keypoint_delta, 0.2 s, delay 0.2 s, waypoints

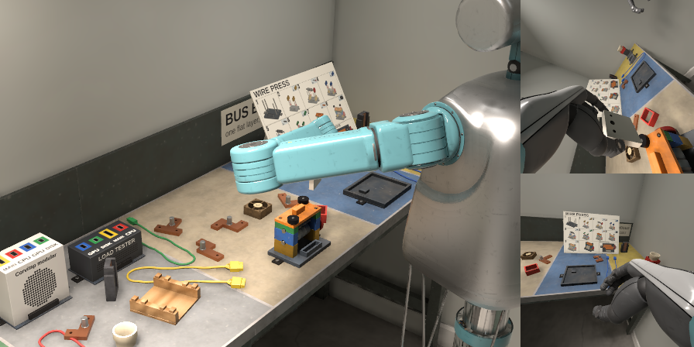R 629 811 1807, -53 82 -22, -38 0 93, 31, tips 15 24 125, 24 70 126, 7 70 126. L 150 770 1612, -25 89 37, -38 26 -89, 37, tips 15 -11 124, 15 -82 125, 6 -45 63. Base. Camera 1002, 1 44 90, 100 -1 0

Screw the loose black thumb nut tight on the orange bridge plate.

R499500500499500504502500496t499500500i500500500m500500500 L522515506507497512496505486t501482498i501518498m500500500 B500500500
